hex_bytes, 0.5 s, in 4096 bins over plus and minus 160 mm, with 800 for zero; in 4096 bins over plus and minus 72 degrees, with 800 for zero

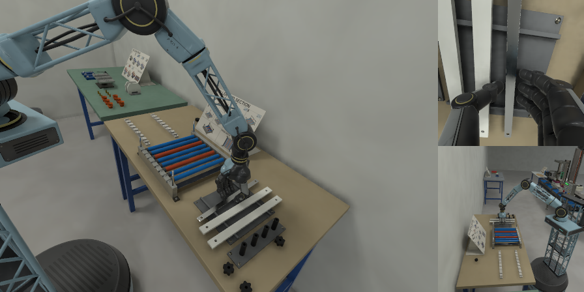R 122 633 634, 0 100 0, -69 0 73, 29, tips 0 -27 176, 30 25 178, 0 25 178, -30 24 178. Base. Camera 1519, 6 53 84, 99 -10 0

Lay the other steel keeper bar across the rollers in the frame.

8007F9858800800800E058008447FD8007C58018007B98008007C07FE800800800
